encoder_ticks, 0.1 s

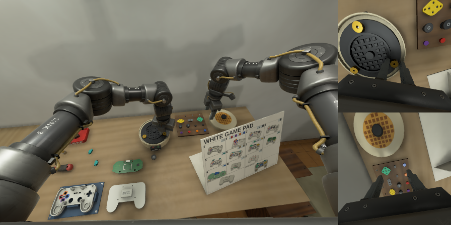R joints 98 19 -123 73 -63 14 49, 636 -258 135, 0 0 -100, -99 -11 0, 64. L joints 82 1 -104 75 -74 -4 147, 542 4 76, -1 0 -100, -30 -95 0, 28. Torso joints 804. Base. Camera 155 -29 701, 65 1 -76, -1 -100 -2
3162,2269,647,2883,1334,2209,2608,64,2981,2056,868,2900,1210,1997,3719,28,804,0,0,2048

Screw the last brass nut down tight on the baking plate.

3162,2270,647,2885,1333,2209,2608,64,2979,2057,872,2901,1209,1993,3733,0,804,0,0,2048
